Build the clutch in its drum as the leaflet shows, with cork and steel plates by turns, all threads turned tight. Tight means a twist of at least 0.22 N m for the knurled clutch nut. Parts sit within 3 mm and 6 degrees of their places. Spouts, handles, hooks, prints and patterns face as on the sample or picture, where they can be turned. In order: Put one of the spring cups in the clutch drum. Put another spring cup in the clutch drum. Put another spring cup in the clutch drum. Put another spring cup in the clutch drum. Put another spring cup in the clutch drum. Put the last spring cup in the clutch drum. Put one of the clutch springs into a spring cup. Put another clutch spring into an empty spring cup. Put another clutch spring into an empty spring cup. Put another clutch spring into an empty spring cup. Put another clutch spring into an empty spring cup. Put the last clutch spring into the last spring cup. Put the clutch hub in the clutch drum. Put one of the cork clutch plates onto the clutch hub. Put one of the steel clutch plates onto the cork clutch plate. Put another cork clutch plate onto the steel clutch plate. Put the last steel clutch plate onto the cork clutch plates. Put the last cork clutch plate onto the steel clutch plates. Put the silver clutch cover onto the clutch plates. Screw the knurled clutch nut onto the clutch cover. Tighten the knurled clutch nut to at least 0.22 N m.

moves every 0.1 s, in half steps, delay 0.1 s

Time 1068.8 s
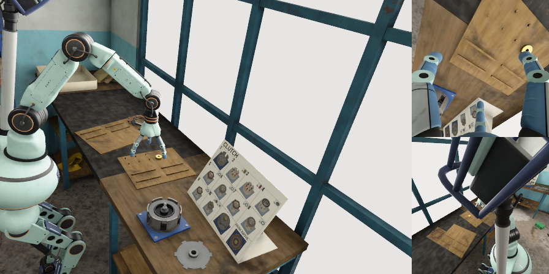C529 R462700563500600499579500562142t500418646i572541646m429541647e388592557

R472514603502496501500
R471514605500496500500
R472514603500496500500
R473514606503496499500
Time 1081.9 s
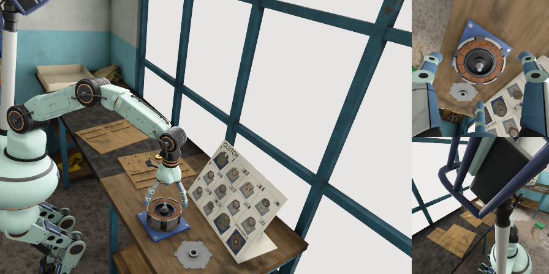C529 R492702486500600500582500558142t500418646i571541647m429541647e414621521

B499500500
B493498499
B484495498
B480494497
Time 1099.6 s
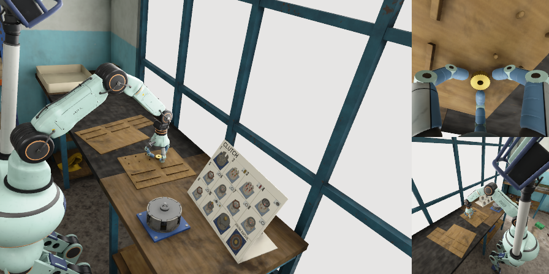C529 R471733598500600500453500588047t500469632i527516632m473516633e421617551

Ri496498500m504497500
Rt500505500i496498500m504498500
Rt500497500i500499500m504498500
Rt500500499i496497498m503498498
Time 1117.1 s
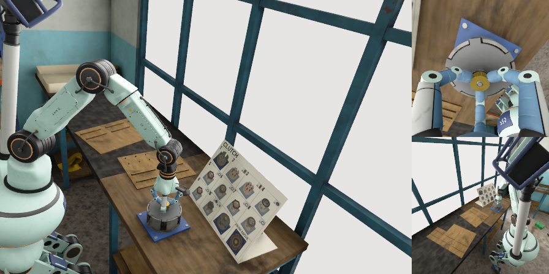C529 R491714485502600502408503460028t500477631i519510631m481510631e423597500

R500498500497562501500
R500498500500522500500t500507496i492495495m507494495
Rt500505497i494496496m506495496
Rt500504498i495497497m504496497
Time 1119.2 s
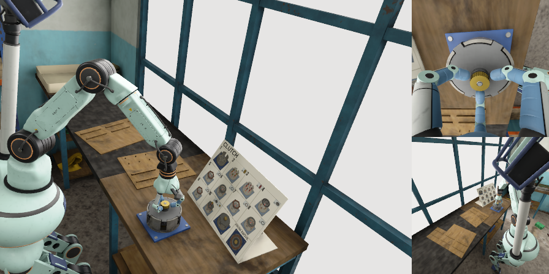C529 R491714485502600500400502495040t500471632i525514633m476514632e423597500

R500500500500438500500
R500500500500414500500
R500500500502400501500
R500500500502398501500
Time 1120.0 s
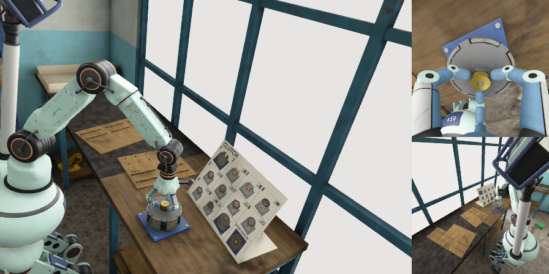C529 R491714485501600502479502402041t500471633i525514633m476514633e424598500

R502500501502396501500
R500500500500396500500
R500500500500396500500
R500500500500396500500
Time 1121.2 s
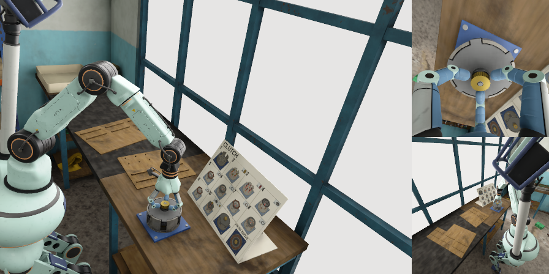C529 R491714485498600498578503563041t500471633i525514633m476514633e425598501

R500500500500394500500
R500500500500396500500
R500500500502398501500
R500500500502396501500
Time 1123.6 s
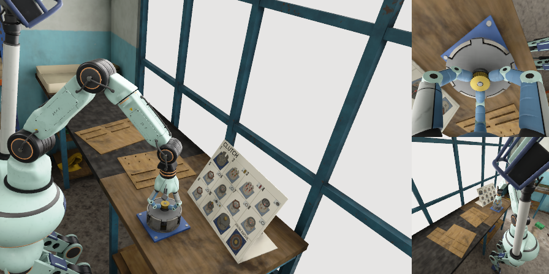C529 R491714486502600499413503549032t500476633i521512633m479512633e423597501

Rt500508495i488492492m513493492
Rt500514492i482489486m518489486
Rt500512494i484491489m516491489
Rt500510495i486492491m514492491
Rt500508496i488493492m512493492
R500498500500512500500t500507496i489494493m511493493
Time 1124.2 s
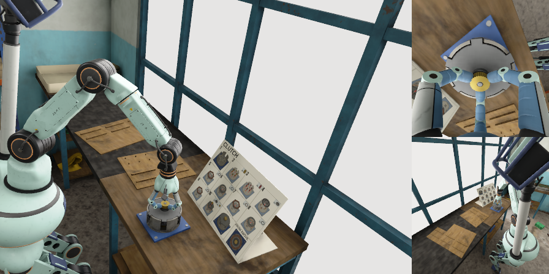C529 R491714486502600499413503549027t500478631i519511631m482511631e423597501

R500498500500536500500i490495494m510494494
R500498500500562500500t500506497i491495495m509495495
R500498500500586500500t500505497i492496495m508495495
R500498500500600500500m507495495
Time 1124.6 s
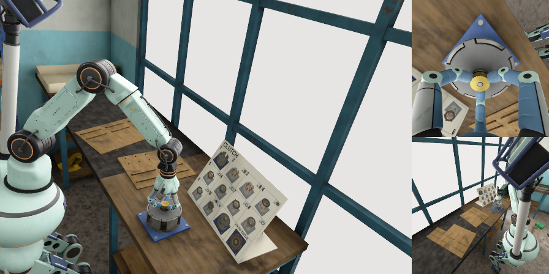C529 R491714486502600498434503575028t500478631i519511631m482511632e423597501

R500500500500604500500t500504497i493497495
R498500499500604500500t500504498i493497496m506496496
R498498499499604502500
R500498500499604502500t500505498i493496496m507495495
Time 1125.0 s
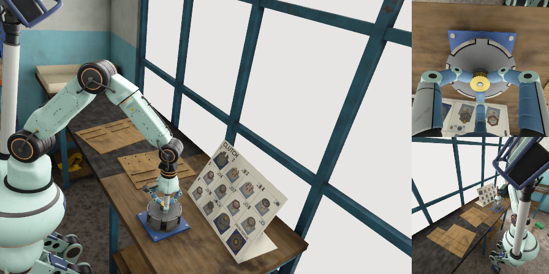C529 R491714486501600498497502600028t500477631i519511631m481511631e424598501

R500498500500604500500i492496496m508495495
R498498499500604500500t500505497
R498498499498606499500
R500500500498604499500
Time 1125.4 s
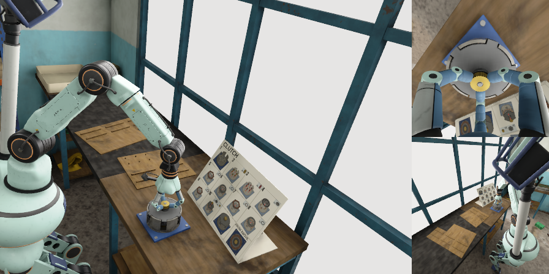C529 R491714485498600498568503573028t500477631i519511631m481511631e425599501

R498498499500604500500
R498498499500604500500
R498500499500604500500
R498498499500604500500
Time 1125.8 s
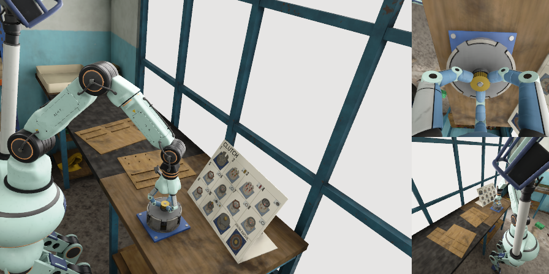C529 R491714485497600500600503493028t500478631i519511632m481511631e425599500

R498498499500604500500
R499500502498604499500
R499498502498604499500
R498498499500606500500
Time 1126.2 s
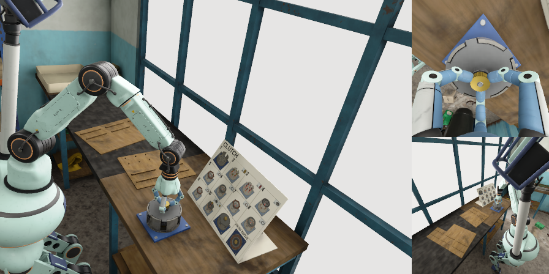C529 R491714485499600502566502425028t500478631i519511632m481511631e425599500

R500500500500606500500
R499498502500604500500
R499498502500604500500
R499500502499604502500
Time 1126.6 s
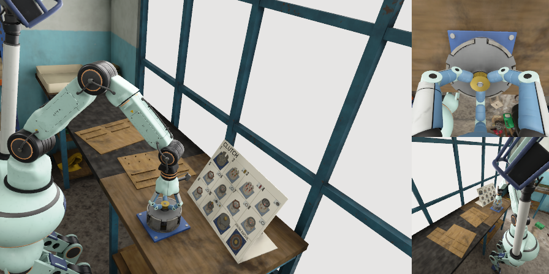C529 R491714485500600503502503400028t500477631i519511632m482511631e424598499

R499498502497606501500
R500498500498604499500
R500500500500604500500
R500498500500604500500
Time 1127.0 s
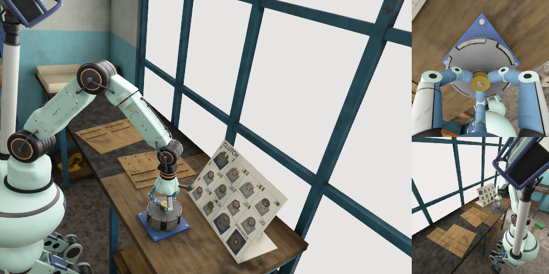C529 R491714485502600502431502428028t500477631i519511632m482511631e424598500

R500498500498604499500
R500500500498582499500
R500498500500540500500
Rt500503498i494497496m505496496
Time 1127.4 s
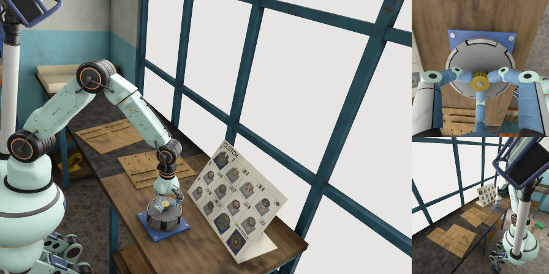C529 R491714485503600500400503492028t500477631i519511632m482511631e423597500

Rt500502499i495498497m504497497
R500498500500500500500
hold
Rt500502499i497499498m503498498
Rt500500499i499500500m501500500
Rt500498500i502501500m498501500
Rt500496500i503502500m496502500
R500500500t500496500i503502500
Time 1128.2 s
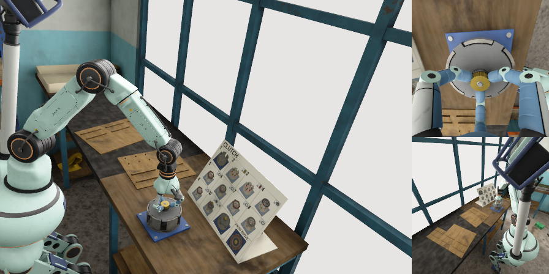C529 R491714485503600500400503496033t500475631i521512632m479512632e423597500

hold
Ri502501500m498501500
Rt500499501m498501501
Ri502501501
Rt500500501
R500500500500488500500
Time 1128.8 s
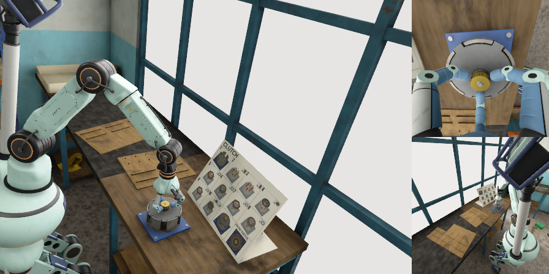C529 R491714485503600500400503496041t500471632i524514633m476514633e423597500

R500500500500464500500
R500500500500438500500
R500500500500414500500
R500500500500400500500
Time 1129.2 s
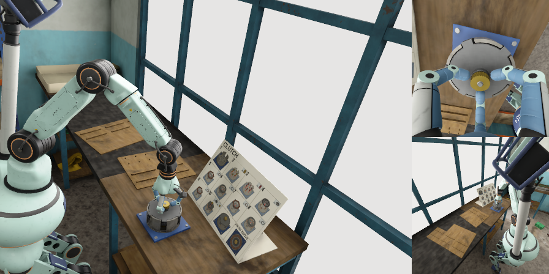C529 R491714486502600501407503463041t500471633i525514633m476514633e423597500

R500500500502396501500
R500500500502396501500
R500500500500396500500
R500500500500394500500
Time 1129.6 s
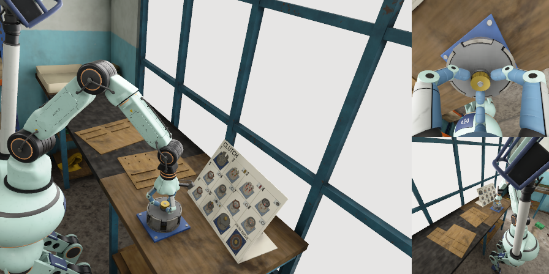C529 R491714485501600502461502408041t500471633i525514633m476514633e424598500

R500500500502396501500
R500500500502396501500
R500500500503396499500
R500500500501398498500
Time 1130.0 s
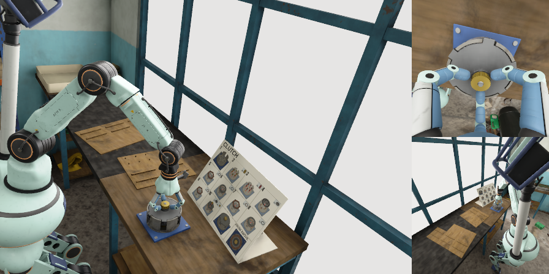C529 R491714486499600502547503412041t500472633i525514633m476514633e425599500

R500500500500396500500
R502500501500396500500
R502500501500396500500
R500500500502398501500
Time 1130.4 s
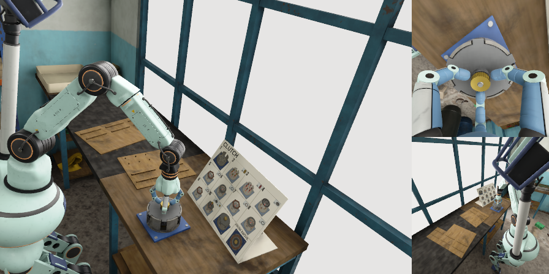C529 R491714486498600501592502461041t500472633i525514633m476514633e425599500

R498500499502394501500
R498500499500396500500
R500500500500394500500
R500500500500394500500
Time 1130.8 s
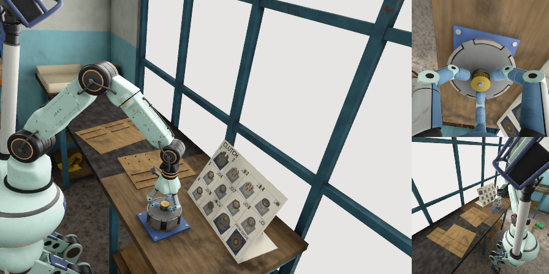C529 R491714485498600499588502548041t500472633i525514633m476514633e425599500

R500500500500398500500
R500500500500396500500
R500500500500396500500
R500500500502396501500
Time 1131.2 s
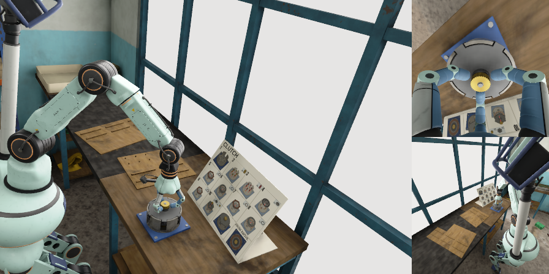C529 R491714485499600497538503592041t500472633i525514633m476514633e424598501

R499500502502396501500
R500500500500396500500
R500500500500396500500
R500500500500396500500
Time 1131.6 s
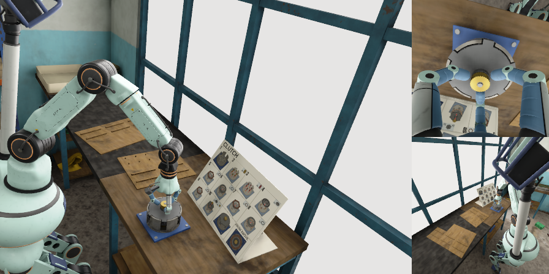C529 R491714485501600498452503588041t500472633i525514633m476514633e424598501

R500500500501396498500
R500500500503418499500
R500500500500462500500
hold
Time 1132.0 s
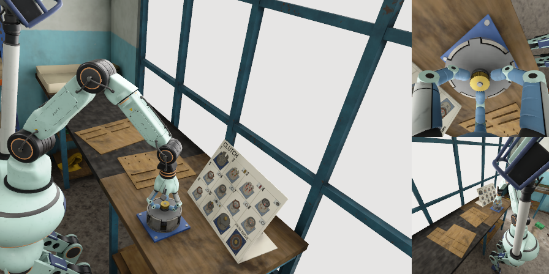C529 R491714485502600499413502550041t500472633i525514633m476514633e423597501

hold
hold
Rt500506500i496497500m504498500
hold
Ri495497500m504497500
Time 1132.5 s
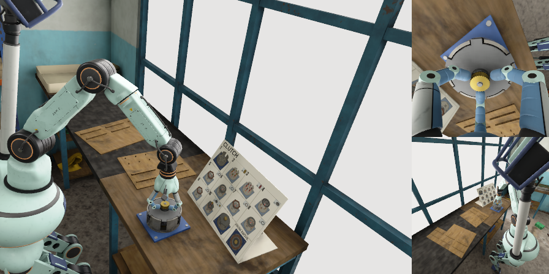C529 R491714486503600499413503549036t500475633i523513633m477513633e423597501

Rt500499500i499500500m501500500
Rt500502497i494497496m505497496
Rt500508494i488493491m512493491
Rt500513492i483490487m517490487
Rt500511494i485491489m515491490
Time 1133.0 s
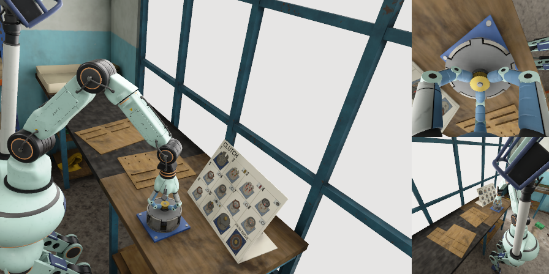C529 R491715486502600499413503549028t500477631i519511631m481511631e423597501

Rt500510495i486492491m514492491
Ri487492491m513492492
R500498500500512500500t500509495i488493492m513493492
R500498500500536500500t500508496i488493493m512493493
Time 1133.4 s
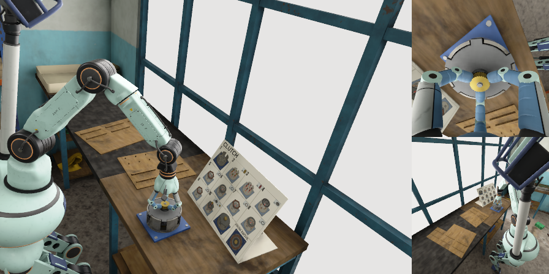C529 R491715486503600499413503550028t500477631i518511631m481511631e423597501

R500498500500562500500i489494493m511494493
R500498500500586500500t500507497i490494494m510494494
R500498500500600500500
R500498500499604502500t500506497i491495495m509495495
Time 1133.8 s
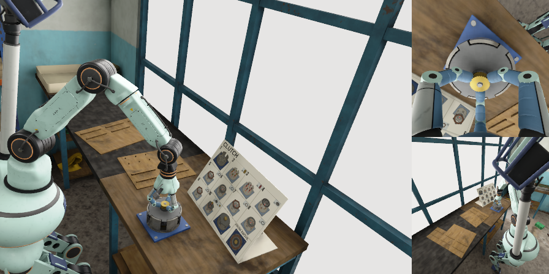C529 R491715486502600498442503581028t500477631i518511631m481511631e424597501

R500498500499604502500i492495495m508495495
R500498500500604500500t500505497
R500498500498604499500m507495496
R498498499500606500500i493496495
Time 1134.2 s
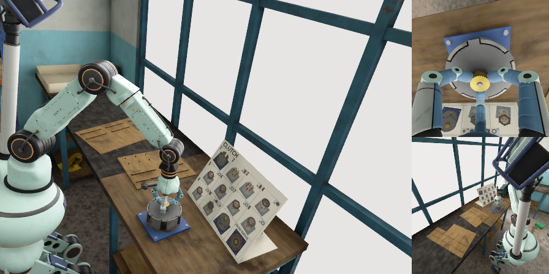C529 R491715486500600498516502599028t500477631i519510631m481511631e424598501

R498498499500606500500
R498498499500604500500
R498498499500604500500
R498500499500606500500i493496496
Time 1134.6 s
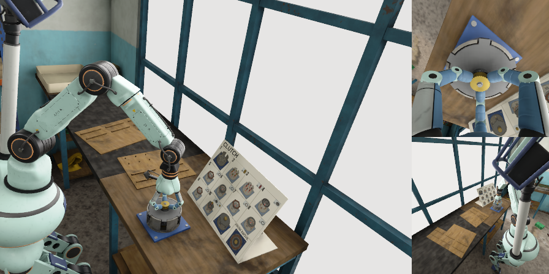C529 R491715486498600499581502558028t500477631i519511631m481511631e425599501

R498500499500604500500
R498498499500604500500
R498498499499606502500
R498498499499604502500
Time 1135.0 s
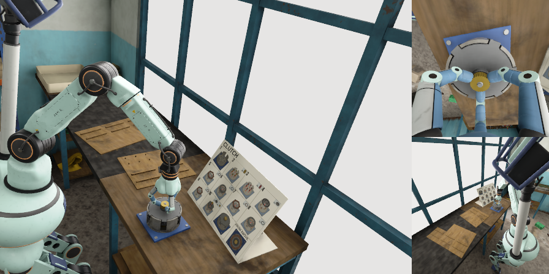C529 R492715485498600501596502474028t500477631i519511632m481511631e425599500

R497498501498606499500
R497498501498606499500
R497500501500602500500
R499500502500604500500t500504498i492496495
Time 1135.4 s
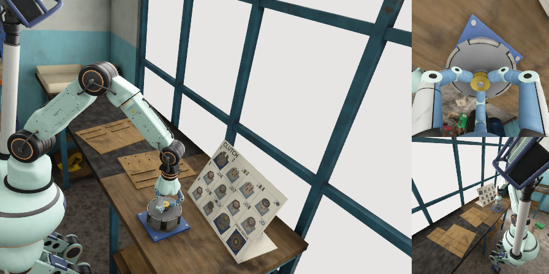C529 R491715485499600502548503413028t500477631i519511632m482511631e425599499

R499498502498604499500
R499498502498606499500m506494496
R499498502500606500500
R499498502500606500500
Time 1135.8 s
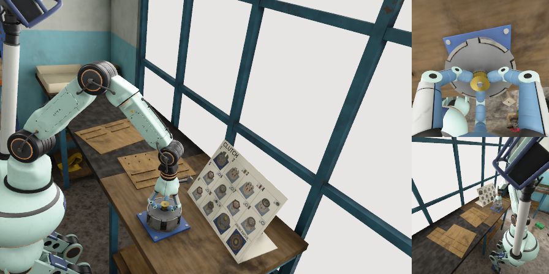C529 R491715485501600502472502404028t500477631i519511631m481511631e424598500

R499498502498602499500
R499498502498604499500
R499498502500604500500
R500500500500606500500
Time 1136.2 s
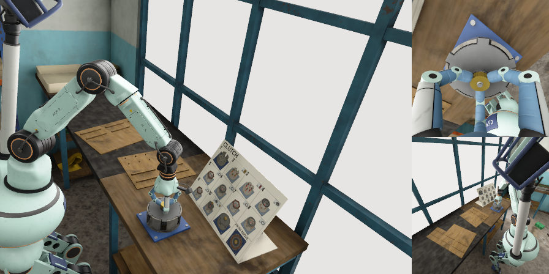C529 R491715485502600501418503443028t500477631i519511631m481510631e424598500

R500500500498582499500
R500498500498540499500
Rt500506497m507495495
hold
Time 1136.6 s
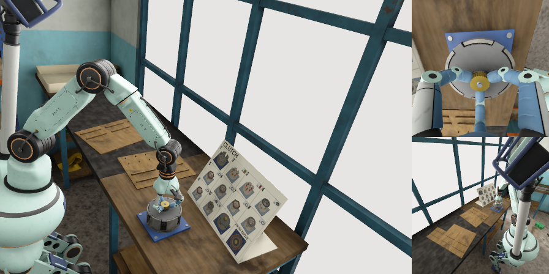C529 R491715485503600500400503497028t500477632i519511631m481510631e423597500

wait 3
R500498500
hold
R500496500
hold
hold
Rt500504498i494496497m506496497
Rt500501499i498499499m502499499
Rt500499500i501501500m499500500
R500498500t500497500i503502500m497501500
Rt500496500i503502499m496502499
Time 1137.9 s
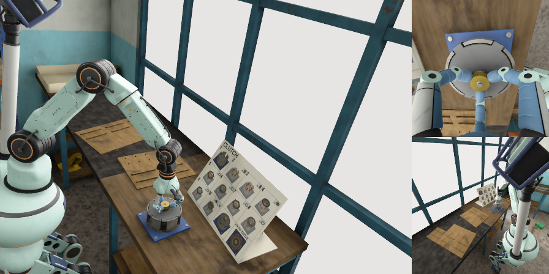C529 R491715485503600500400503497030t500476632i520511632m480511632e423597500

hold
Ri502501500m498502500
Ri502501501
Rm499501501
